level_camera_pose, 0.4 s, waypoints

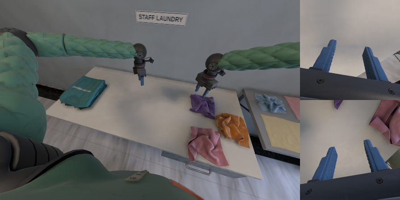R 319 496 482, 0 100 0, 48 0 -88, 49. L -64 495 594, 0 100 0, 32 0 -95, 49. Base. Head 16 49. Camera 1587, 0 76 65, 100 0 0
R580624370500600500548500412049 L484624398500600500532500405049 B500500500 E500500

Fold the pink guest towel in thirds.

R580624370500600500548499412049 B500481499
